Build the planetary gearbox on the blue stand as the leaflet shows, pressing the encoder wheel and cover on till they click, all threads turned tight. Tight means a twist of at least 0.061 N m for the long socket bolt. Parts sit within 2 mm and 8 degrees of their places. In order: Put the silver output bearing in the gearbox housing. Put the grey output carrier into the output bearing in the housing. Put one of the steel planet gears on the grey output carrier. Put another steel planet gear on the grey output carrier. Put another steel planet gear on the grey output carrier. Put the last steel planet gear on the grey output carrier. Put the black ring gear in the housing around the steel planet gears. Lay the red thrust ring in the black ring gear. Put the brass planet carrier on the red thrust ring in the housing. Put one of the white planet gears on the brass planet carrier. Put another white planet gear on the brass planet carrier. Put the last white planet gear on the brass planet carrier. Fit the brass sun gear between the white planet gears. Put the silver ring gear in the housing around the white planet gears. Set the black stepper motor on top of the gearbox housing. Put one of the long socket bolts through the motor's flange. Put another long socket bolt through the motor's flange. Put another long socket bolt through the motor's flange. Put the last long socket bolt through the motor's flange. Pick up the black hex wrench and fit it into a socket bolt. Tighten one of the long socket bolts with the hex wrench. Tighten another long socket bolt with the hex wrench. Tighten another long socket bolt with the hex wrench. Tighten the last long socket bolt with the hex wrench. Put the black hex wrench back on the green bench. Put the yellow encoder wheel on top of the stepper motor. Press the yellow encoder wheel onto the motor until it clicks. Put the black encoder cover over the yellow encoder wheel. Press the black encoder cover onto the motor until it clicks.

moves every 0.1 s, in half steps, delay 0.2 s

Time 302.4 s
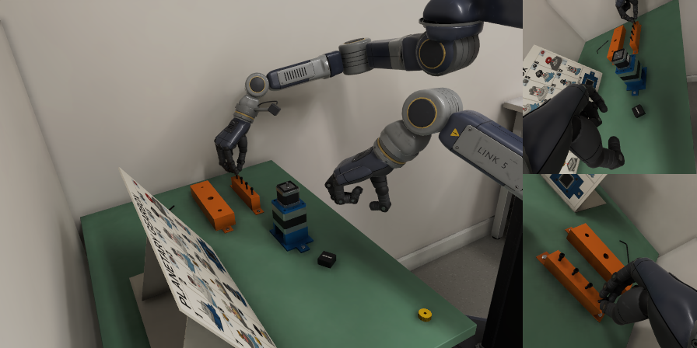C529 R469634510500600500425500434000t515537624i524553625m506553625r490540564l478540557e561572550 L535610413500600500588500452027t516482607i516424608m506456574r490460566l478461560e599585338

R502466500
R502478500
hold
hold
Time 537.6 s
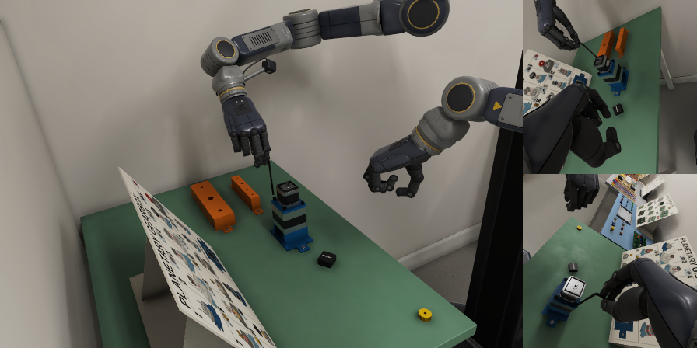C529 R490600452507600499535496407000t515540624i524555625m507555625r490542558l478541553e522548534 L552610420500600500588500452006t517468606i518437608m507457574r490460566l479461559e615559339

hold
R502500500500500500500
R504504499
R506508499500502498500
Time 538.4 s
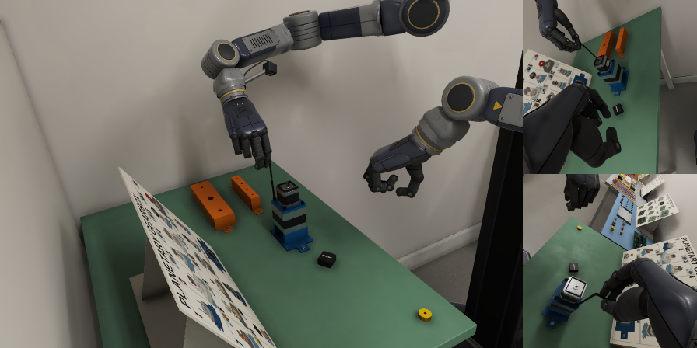C529 R490602452508600499535496406000t515540624i524555625m506555625r490543557l479541552e523549534 L552610420500600500588500452006t517468606i518437608m507457574r490460566l479461559e615559339

R502498502
R502500502
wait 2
R502500500500498500500
R504502497500492500500
R504502497500488500500e491492483
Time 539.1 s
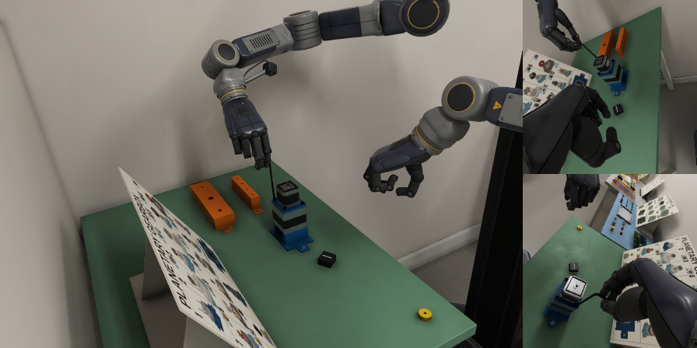C529 R490602452508600499535496406000t515540624i524555625m506555625r490543557l479541552e523549535 L553610420500600500588500452006t517468606i518437608m507457574r490460566l479461559e615559339

R502500500502500500500
R503500504500512500500
R503500504500512500500
hold
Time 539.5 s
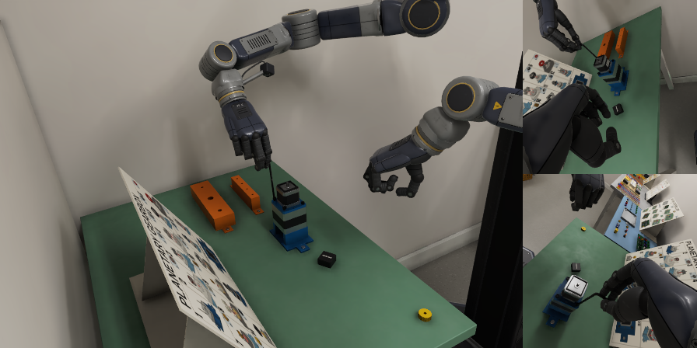C529 R490602451508600500538497408000t515540624i524555625m506555625r490543557l479541552e522548533 L552610420500600500588500452006t517468606i518437608m507457574r490460566l479461559e615559339

hold
hold
hold
R504498499
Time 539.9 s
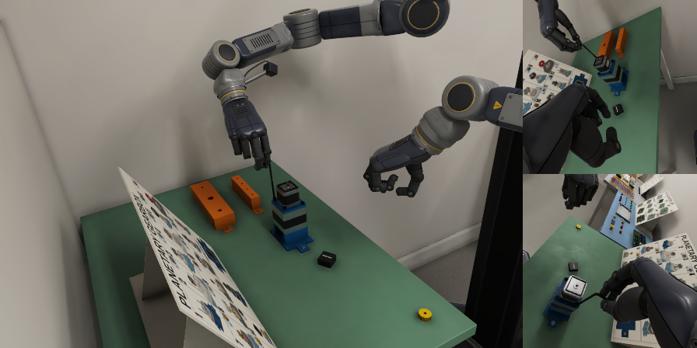C529 R490602452508600499533497406000t515540624i524555625m506555625r490543557l479541552e523548535 L553610421500600500588500452006t517468606i518437608m507457574r490460566l479461559e615559339

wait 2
R502498502
hold
R502498500500494500500
R504500497500490500500
R504500499500500500500
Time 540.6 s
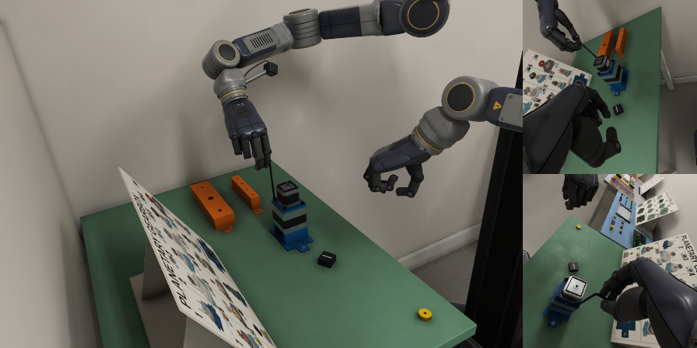C529 R490602452508600499533497406000t515540624i524555625m506555625r490543557l479541552e523548535 L553610420500600500588500452006t517468606i518437608m507457574r490460566l479461559e615559339

R502500502500512500500
hold
hold
hold
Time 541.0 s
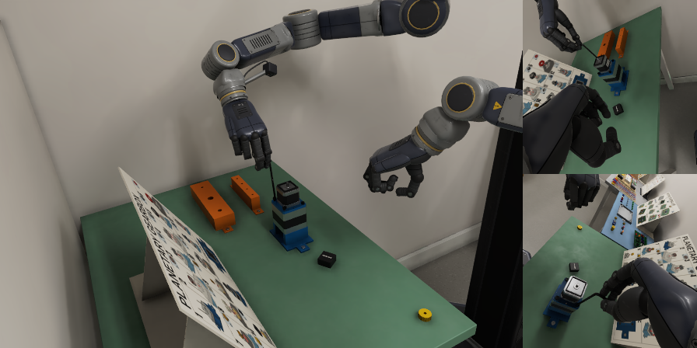C529 R490602452508600499533497406000t515540624i524555625m506555625r490543557l479541552e523549535 L552610420500600500588500452006t517468606i518437608m507457574r490460566l479461559e615559339

hold
R502496500
R502494500500498502500
hold
R502496500500498500500
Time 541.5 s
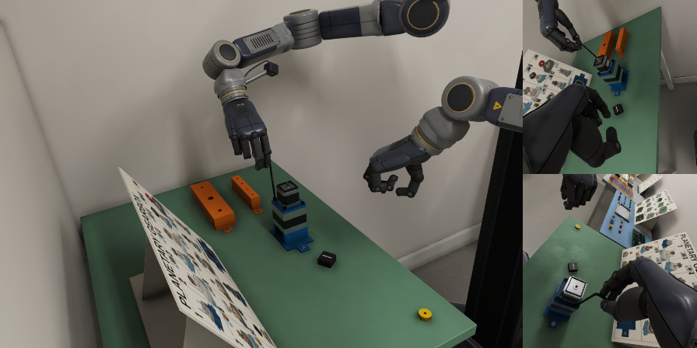C529 R490602452508600499532497405000t515540624i524555625m506555625r490543557l479541552e523549535 L552610420500600500588500452006t517468606i518437608m507457574r490460566l479461559e615559339

R502500500
hold
R502502500500494500500
R504502499498490500500
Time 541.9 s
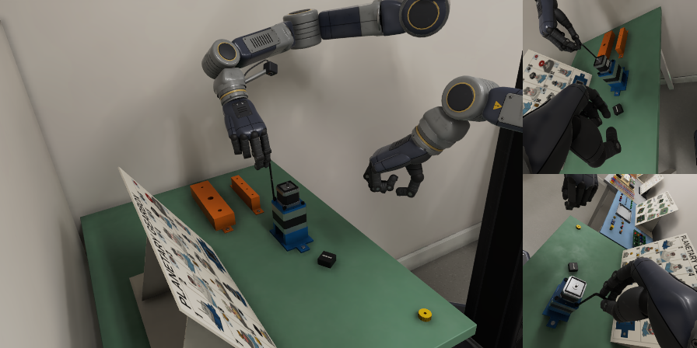C529 R490602452508600499533497406000t515540624i524555625m506555625r490543557l479541552e522548535 L553610420500600500588500452006t517468606i518437608m507457574r490460566l479461559e615559339

R504500499498492500500
hold
R502500500
hold
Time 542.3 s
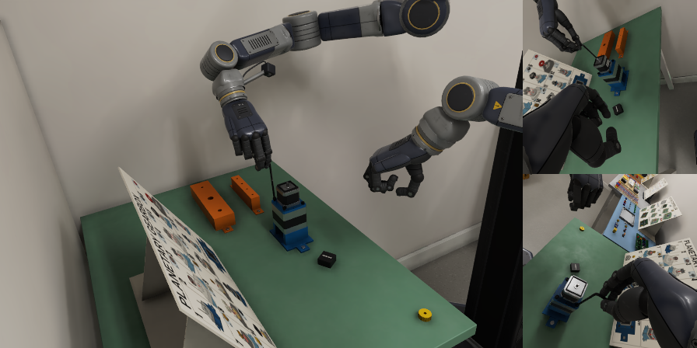C529 R490602452508600499538496408000t515540624i524555625m506555625r490543557l479541552e522549534 L553610420500600500588500452006t517468606i518437608m507457574r490460566l479461559e615559339

hold
R502494502500506500500
R503492504500510500500
R503494504500508500500t501508497m500497499
R502498502
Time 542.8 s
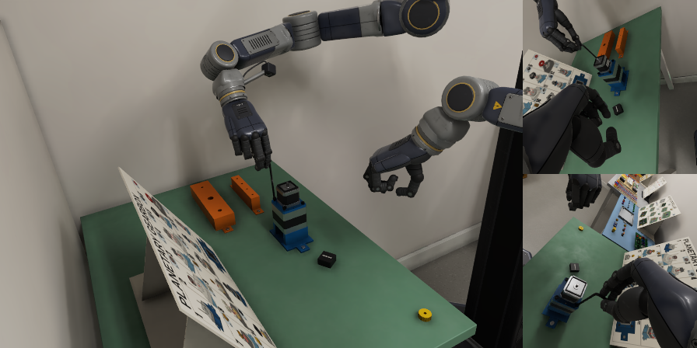C529 R490602452508600499536496407000t515540624i524555625m506555625r490543557l479541552e522549534 L552610420500600500588500452006t517468606i518437608m507457574r490460566l479461559e615559339

R502500500
R502502500
R502502498500494502500
R504502497500490502500
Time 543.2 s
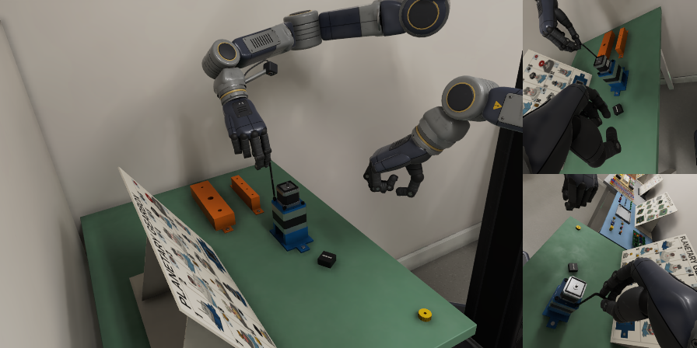C529 R490602452508600499533496406000t515540624i524555625m506555625r490543557l479541552e523549535 L553610420500600500588500452006t517468606i518437608m507457574r490460566l479461559e615559339

R504500497500492500500
hold
hold
R502496502500506500500e501492504
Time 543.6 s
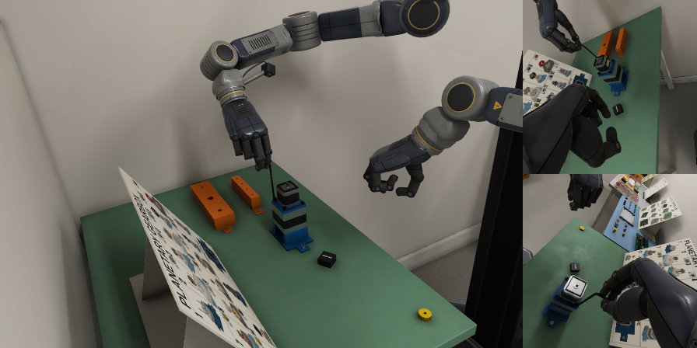C529 R490602451508600499538496408000t515540624i524555625m506555625r490543557l479541552e522550533 L553610420500600500588500452006t517468606i518437608m507457574r490460566l479461559e615559339

R503494504500510500500
R503494504500508500500
R502498500
R502500500
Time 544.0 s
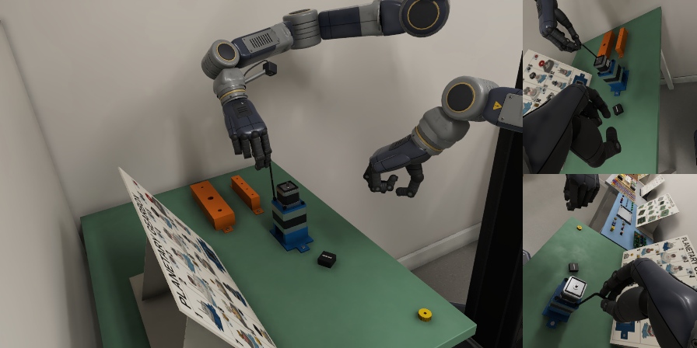C529 R490602452508600499534496406000t515540624i524555625m506555625r490543557l479541552e522548535 L553610420500600500588500452006t517468606i518437608m507457574r490460566l479461559e615559339

R502502500
R502502500500494500500
R504502497500490500500
R504500497500492500500
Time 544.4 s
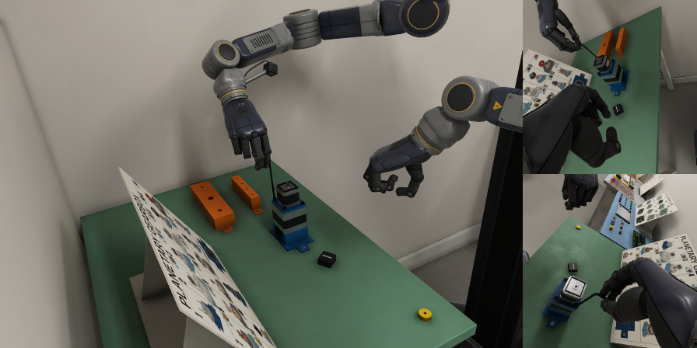C529 R490602452508600499534496406000t515540624i524555625m506555625r490543557l479541552e523549535 L552610420500600500588500452006t517468606i518437608m507457574r490460566l479461559e615559339

hold
hold
R504498501
R502496502
R502494502494502501500
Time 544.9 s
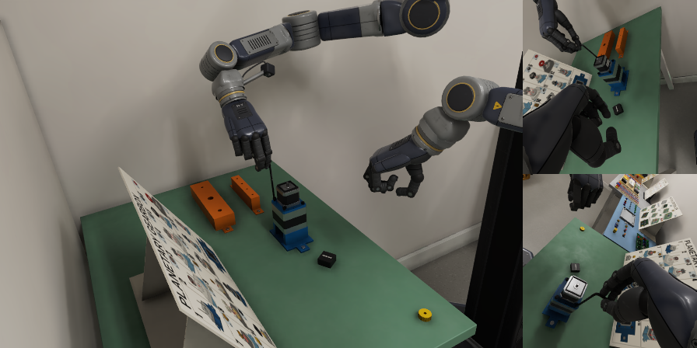C529 R490602451508600499538496408000t515540624i524555625m506555625r490543557l479541552e522549533 L553610420500600500588500452006t517468606i518437608m507457574r490460566l479461559e615559339

R503496504490504500500t501507498i499496499m500495498
R503498504492502500500
hold
R502498500
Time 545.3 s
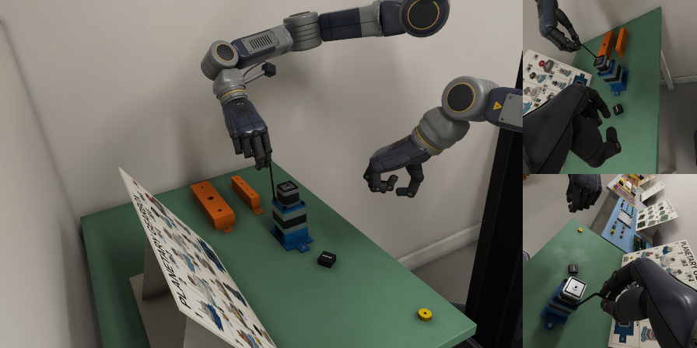C529 R490602452508600495537493407000t515540624i524555625m506555625r490543557l479541552e523550535 L553610420500600500588500452006t517468606i518437608m507457574r490460566l479461559e615559339

hold
hold
R505498503
R507498505
R505500503
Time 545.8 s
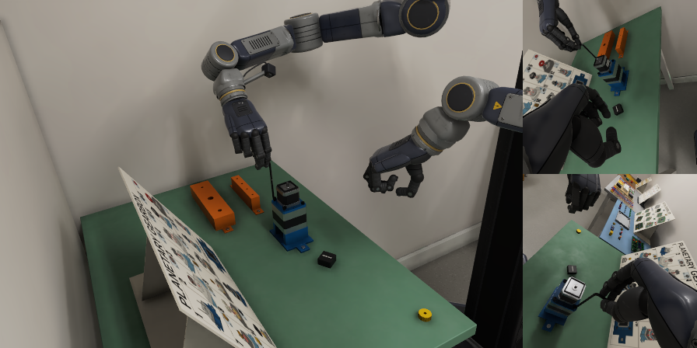C529 R490601452508599494537491407000t515539624i524555625m507554625r490543557l479541552e523551535 L552610420500600500588500452006t517468606i518437608m507457574r490460566l479461559e615559339

R502500502
R502500502
hold
R502502500
hold
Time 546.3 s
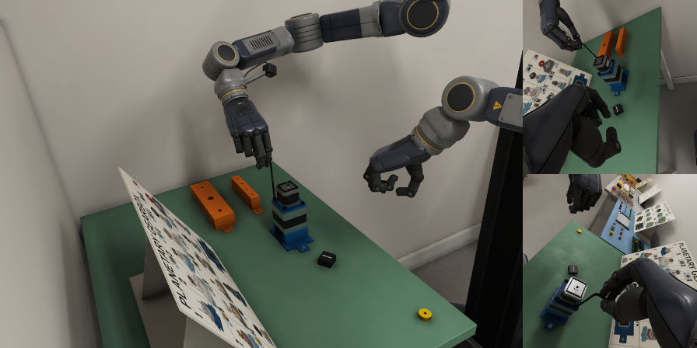C529 R491602452508599494537491407000t515539624i524555625m507554625r490543557l479541552e524551536 L552610420500600500588500452006t517468606i518437608m507457574r490460566l479461559e615559339

hold
hold
R503498504500512500500
R503500504500520500500e510498518
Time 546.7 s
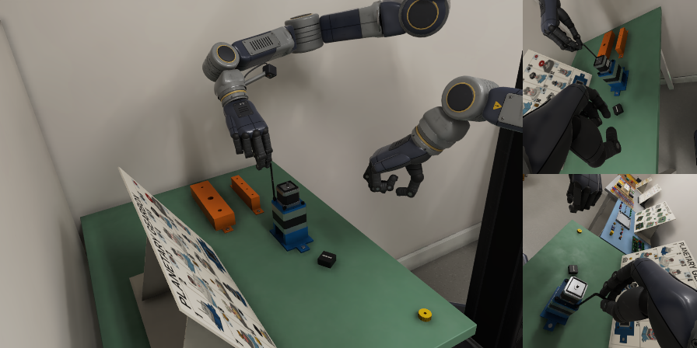C529 R491602452508599494537491407000t515539624i524555625m507554625r490543557l479541552e524551536 L552610420500600500588500452006t517468606i518437608m507457574r490460566l479461559e615559339

R502500502500504500500
R504498497500486500500
R503500495500486500500
hold
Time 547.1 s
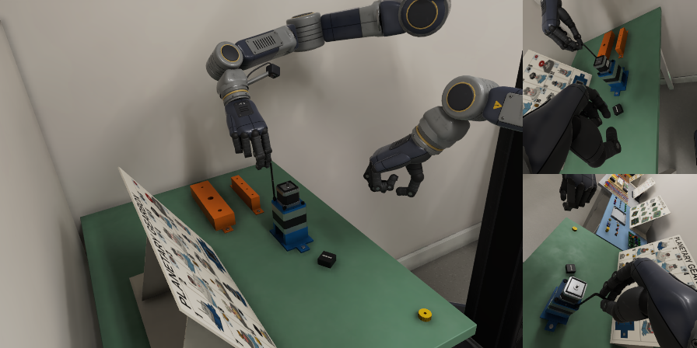C529 R491602453508599494532491406000t515539624i524555625m507554625r490543557l479541552e525551538 L553610421500600500588500452006t517468606i518437608m507457574r490460566l479461559e615559339

hold
hold
hold
hold
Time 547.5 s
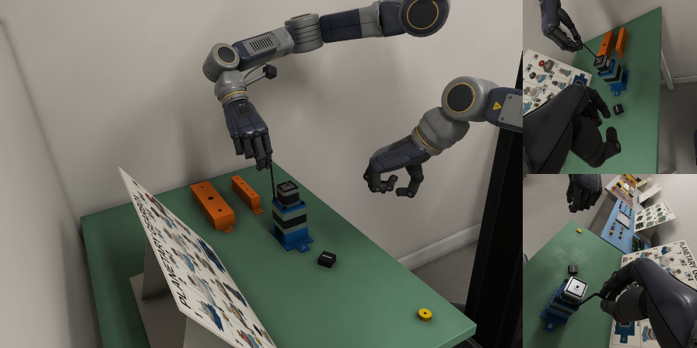C529 R491602452508599494537491407000t515539624i524555625m507554625r490543557l479541552e524551536 L552610420500600500588500452006t517468606i518437608m507457574r490460566l479461559e615559339

Rt501504499i499498499m500498499
Rt500501500i500499500m500499500
Rt500499500i500502500m500502500
Rt500497500i500503500m500503500
Rt500496500i500504500m500504500
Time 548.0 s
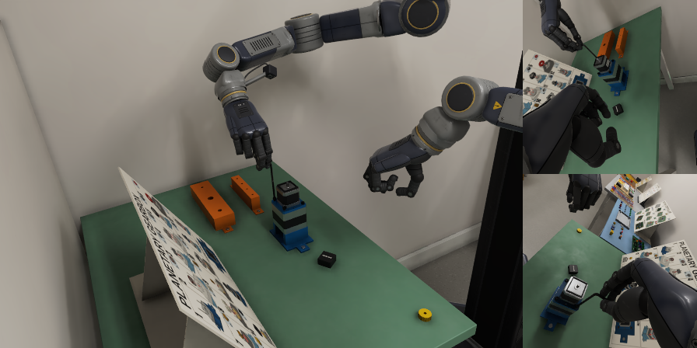C529 R491602452508599494537491407001t515539625i524555625m507555625r490543557l479541552e524551536 L552610420500600500588500452006t517468606i518437608m507457574r490460566l479461559e615559339

Rt500497500m500503500
Rr500498504l500500503
Rr500499504l500499503
R504500499503506506500r500500504
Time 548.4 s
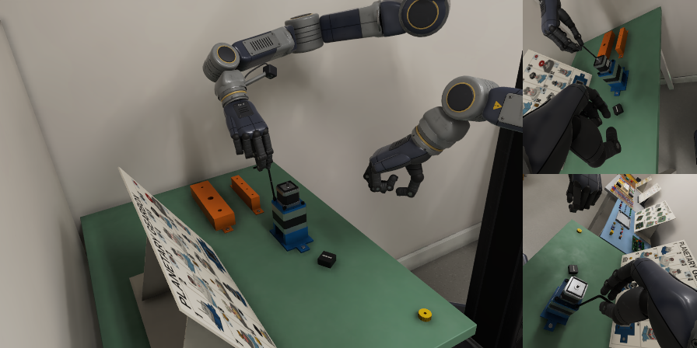C529 R491602452508599494537491407009t515535625i524559626m507559625r490543557l479541552e524551536 L553610420500600500588500452006t517468606i518437608m507457574r490460566l479461559e615559339

R507502495511520514500r500501503l500500502
R507500495513536514500r500500502l500500502e509464527
R505498495507554507500r500500502
R502498500500564502500l500500502e519464537
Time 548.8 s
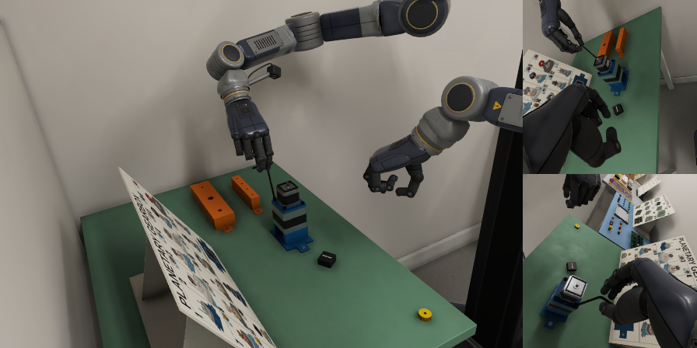C529 R491603452503600497530497405009t515535625i524559626m507559625r490542562l478540556e524550538 L552610420500600500588500452006t517468606i518437608m507457574r490460566l479461559e615559339

R501498504498568502500r500500502e516446531
R498500509500572500500r500499501
R500500508500570500500r500499501l501499501e506418501
R502498510500566500500r500499501e505420493
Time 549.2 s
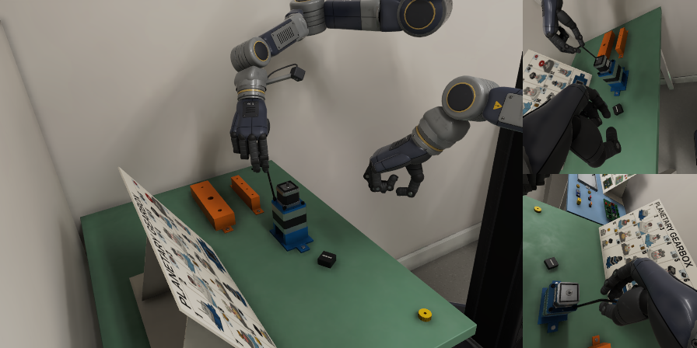C529 R491603452499600500486500401009t515535625i524559626m507559625r490542564l478540558e528540545 L553610421500600500588500452006t517468606i518437608m507457574r490460566l479461559e615559339

R504498509500562500500e500460492
R504500509498560498500l500499501e498514500
R505500513498570500500m499500500e494554503
R505498517500584500500e485558487
